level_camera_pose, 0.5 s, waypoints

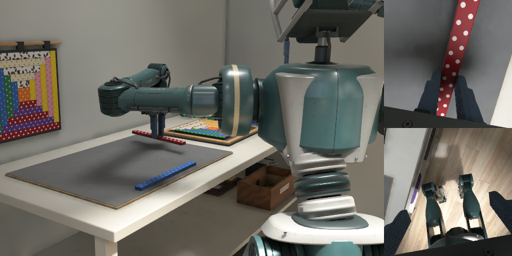R 361 108 1432, 0 100 0, 100 0 2, 110. L -113 364 1491, 0 100 0, 66 0 76, 21. Base. Camera 419, 0 22 97, 100 -1 0
R590527608500600500600500502110 L472591623500600500566500576021 B500500500

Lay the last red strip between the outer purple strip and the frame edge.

L502587643500600500597499526016
